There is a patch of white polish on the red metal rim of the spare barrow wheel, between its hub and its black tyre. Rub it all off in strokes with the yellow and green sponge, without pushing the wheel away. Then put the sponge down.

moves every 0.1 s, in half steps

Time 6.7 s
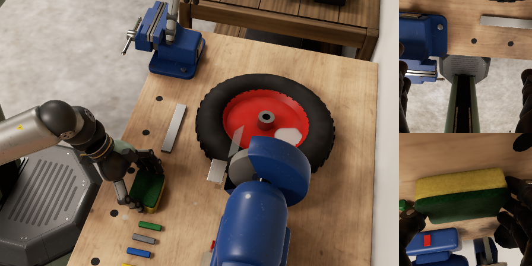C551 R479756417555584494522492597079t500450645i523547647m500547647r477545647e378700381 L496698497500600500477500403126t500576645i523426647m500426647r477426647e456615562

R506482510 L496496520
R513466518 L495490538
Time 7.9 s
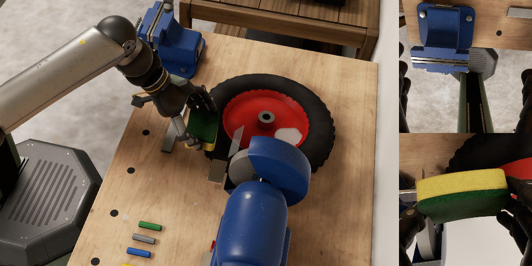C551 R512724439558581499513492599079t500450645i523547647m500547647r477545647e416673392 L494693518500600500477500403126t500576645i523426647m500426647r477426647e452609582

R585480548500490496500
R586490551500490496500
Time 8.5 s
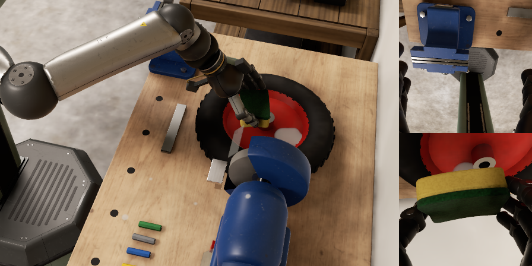C551 R540724454561579504502493600079t500450645i523547647m500547647r477545647e434671412 L494693518500600500477500403126t500576645i523426647m500426647r477426647e452608582

R551528536500492496500
R539526528500494496500
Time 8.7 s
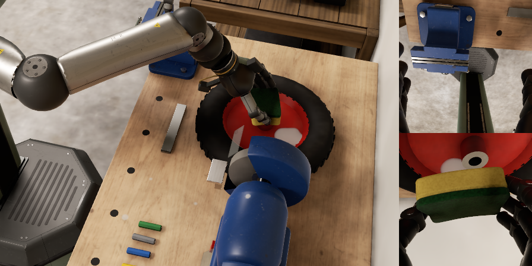C551 R547727458561579506499493600079t500450645i523547647m500547647r477545647e438673418 L494693518500600500477500403126t500576645i523426647m500426647r477426647e452608582

R531524523502496496500
R523516517
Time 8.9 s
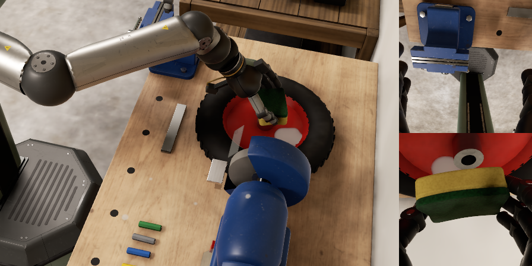C551 R550730460562578507497493600079t500450645i523547647m500547647r477545647e440674421 L494693518500600500477500403126t500576645i523426647m500426647r477426647e452608582

R510508510
hold
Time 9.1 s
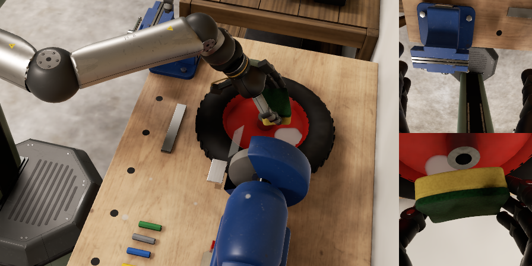C551 R553731462562578508497492600079t500450645i523547647m500547647r477545647e440674423 L494693518500600500477500403126t500576645i523426647m500426647r477426647e452608582

hold
hold
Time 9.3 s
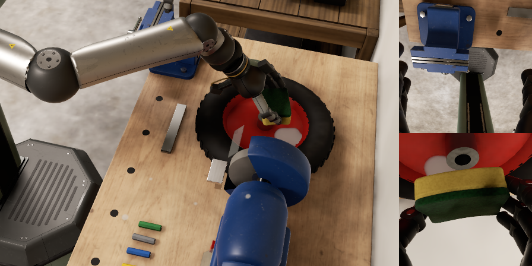C551 R552732462562578508497492600079t500450645i523547647m500547647r477545647e440675423 L494693518500600500477500403126t500576645i523426647m500426647r477426647e452608582

hold
hold
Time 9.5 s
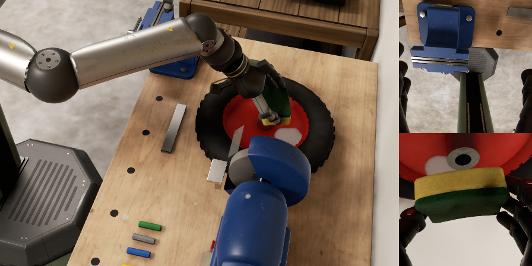C551 R552732462562578508497492600079t500450645i523547647m500547647r477545647e440675423 L494693518500600500477500403126t500576645i523426647m500426647r477426647e452608582

R498498499
L495498502
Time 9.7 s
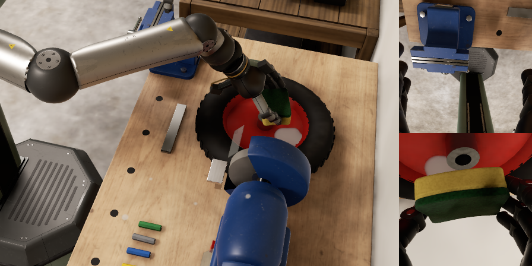C551 R553732462562578508497492600079t500450645i523547647m500547647r477545647e440675423 L494693518500600500477500403126t500576645i523426647m500426647r477426647e452608582

hold
R496498500
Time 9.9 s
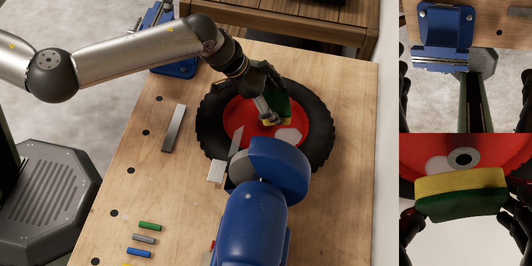C551 R553732462562578508497492600079t500450645i523547647m500547647r477545647e440675423 L494693518500600500477500403126t500576645i523426647m500426647r477426647e452608582

hold
hold
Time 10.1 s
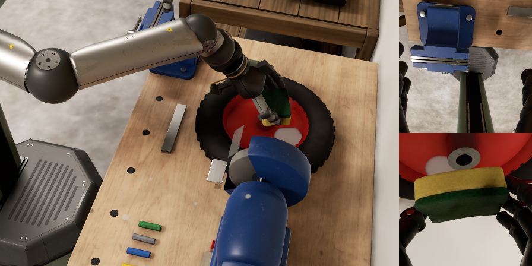C551 R552732462563578508497492600079t500450645i523547647m500547647r477545647e440675423 L494693518500600500477500403126t500576645i523426647m500426647r477426647e452608582

R510504503499498502500
R525512504500498504500
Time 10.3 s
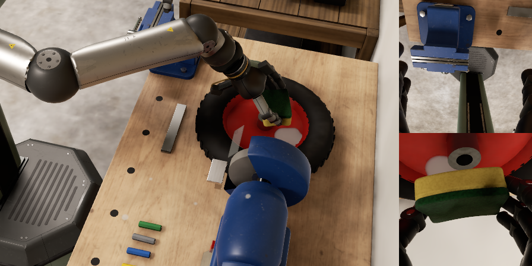C551 R553732462562578508497492600079t500450645i523547647m500547647r477545647e441675425 L494693518500600500477500403126t500576645i523426647m500426647r477426647e452608582

R536520508500500509500
R539526507499500511500
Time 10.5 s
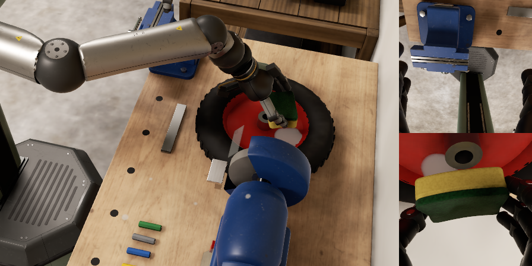C551 R558735462559580509497492600079t500450645i523547647m500547647r477545647e444674432 L494693518500600500477500403126t500576645i523426647m500426647r477426647e452608582

R530532507499500506500
R519536503501500503500
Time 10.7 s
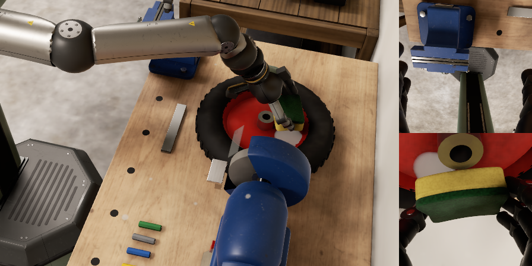C551 R562738463557582509497492600079t500450645i523547647m500547647r477545647e447673443 L494693519500600500477500403126t500576645i523426647m500426647r477426647e452608582

R504540500
R497534501
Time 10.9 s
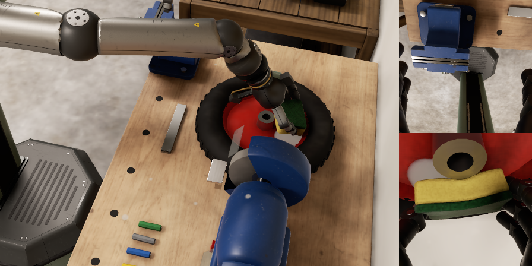C551 R563743463556582509496491600079t500450645i523547647m500547647r477545647e448674451 L494693519500600500477500403126t500576645i523426647m500426647r477426647e452608582

R494530499
R494522499498502499500
